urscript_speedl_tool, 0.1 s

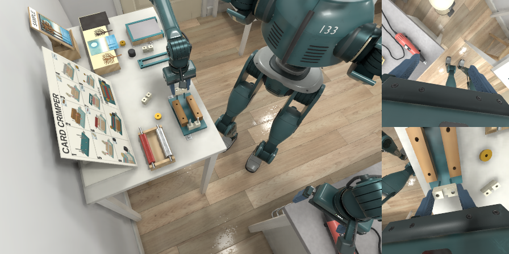R -34 747 550, 0 100 0, -92 0 -38, 50. L 335 630 74, 0 100 0, -79 0 61, 110. Base. Camera 832, 1 89 46, 100 -1 0

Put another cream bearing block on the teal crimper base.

speedl(in_tool([0.000, 0.001, 0.024, 0.00, 0.00, 0.00]), a=5) # right
rq_move(163) # right
speedl(in_tool([0.000, 0.000, 0.000, 0.00, 0.00, 0.00]), a=5) # left
rq_move(0) # left
set_base([0.000, 0.000, 0.00])
